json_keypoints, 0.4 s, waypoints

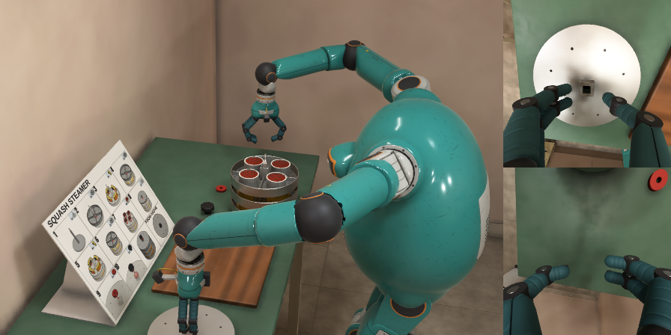R 485 -276 103, 1 1 -100, 89 45 1, 45, tips 0 -32 130, 12 31 131, -12 31 131. L 360 531 60, 1 1 -100, 28 -96 -1, 44, tips 0 31 145, 12 -30 146, -12 -30 147. Base. Camera -160 1551 1097, 31 -82 -49, -93 -36 2
{"right": {"points": [483.7, -277.2, 223.4, 455.6, -290.7, 103.0, 513.9, -261.6, 103.7], "thumb": [0.0, -31.7, 129.8], "index": [11.5, 30.6, 130.7], "middle": [-11.5, 30.8, 130.5]}, "left": {"points": [358.7, 530.2, 180.2, 369.1, 500.4, 60.1, 350.8, 562.1, 60.4], "thumb": [0.0, 31.5, 145.2], "index": [11.5, -30.3, 146.4], "middle": [-11.5, -29.7, 146.8]}, "base": [0.0, 0.0, 0.000]}

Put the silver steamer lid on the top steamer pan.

{"right": {"points": [483.9, -277.0, 223.1, 455.4, -290.7, 102.8, 514.2, -261.4, 103.5], "thumb": [0.0, -31.7, 129.7], "index": [11.5, 30.0, 131.2], "middle": [-11.5, 31.0, 131.1]}, "left": {"points": [360.5, 532.5, 154.9, 368.0, 508.0, 35.0, 353.7, 556.4, 34.8], "thumb": [0.0, 24.5, 145.2], "index": [11.5, -22.7, 146.3], "middle": [-11.5, -21.6, 146.3]}, "base": [0.0, -0.3, 0.000]}
